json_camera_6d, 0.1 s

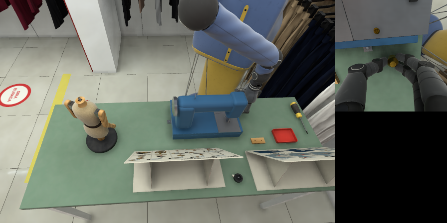R 427 -22 1096, -3 57 82, 8 -82 57, 17, tips 0 -19 176, 15 21 178, -15 20 178. Base. Camera 904, 3 -57 -82
{"arm": {"position": [0.427, -0.022, 1.096], "rotation": [-0.996, -0.082, 0.024, 0.081, -0.819, 0.568], "gripper": 0.017, "thumb": [0.000, -0.019, 0.176], "index": [0.015, 0.021, 0.178], "middle": [-0.015, 0.020, 0.178]}, "base": [0.000, 0.000, 0.000]}

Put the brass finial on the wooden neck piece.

{"arm": {"position": [0.427, -0.022, 1.095], "rotation": [-0.996, -0.082, 0.024, 0.081, -0.818, 0.569], "gripper": 0.002, "thumb": [0.000, -0.004, 0.170], "index": [0.015, 0.007, 0.173], "middle": [-0.015, 0.008, 0.173]}, "base": [0.000, 0.000, 0.000]}
